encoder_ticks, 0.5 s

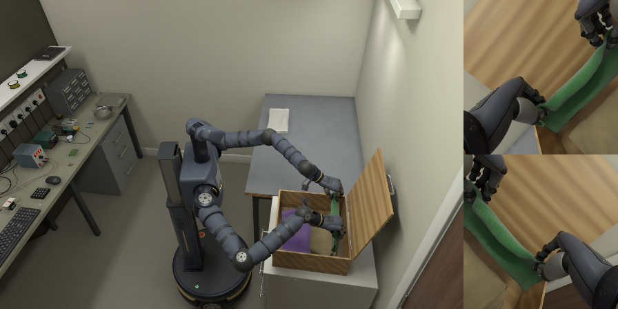R joints 82 61 -67 97 54 -60 33, 665 -335 208, 34 -6 -94, 94 9 33, 3, tips 18 32 124, 21 49 125, 9 51 126, -12 47 122, -28 48 109. L joints 98 -2 -91 62 54 -54 51, 699 -142 208, 33 -6 -94, -85 41 -33, 5, tips 18 -33 125, 21 -54 127, 2 -51 128, -13 -47 121, -28 -49 109. Torso joints 590. Base. Camera 288 -1248 1517, -5 74 -67, 100 1 -7
2977,2739,1286,3154,2665,1371,2429,3,18,32,124,21,49,125,9,51,126,-12,47,122,-28,48,109,3168,2028,1016,2750,2660,1429,2623,5,18,-33,125,21,-54,127,2,-51,128,-13,-47,121,-28,-49,109,590,0,0,2048

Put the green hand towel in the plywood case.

2971,2742,1262,3153,2637,1407,2448,0,21,71,104,18,26,114,5,38,119,-12,47,121,-28,48,109,3153,2027,1005,2749,2626,1448,2643,0,21,-76,103,18,-26,113,5,-36,119,-13,-47,121,-28,-49,109,590,0,0,2048
